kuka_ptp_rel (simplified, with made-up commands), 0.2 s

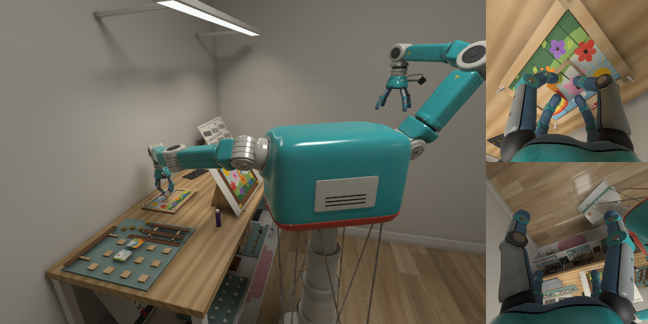R joints 17 146 1 106 -31 93 105, 280 -396 465, 0 0 -100, 0 100 0, 126, tips 0 -73 123, 72 0 123, 0 72 123, -72 0 123. L joints 47 67 -42 38 -97 88 132, 453 654 71, -5 -8 -100, -91 42 1, 31, tips 0 21 121, 26 0 123, 0 -23 121, -26 0 123. Torso joints 517. Base. Camera -772 360 654, 93 -8 -35, -10 -99 -4

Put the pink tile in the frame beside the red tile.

R: PTP_REL {A1 -0.12, A2 -0.01, A3 0.03, A4 -0.06, A5 -0.01, A6 -0.02, A7 -0.04}
L: PTP_REL {A1 0.12, A2 -2.45, A3 -0.56, A4 -3.64, A5 -0.48, A6 -2.12, A7 -0.30}
L: GRIP(16.0)
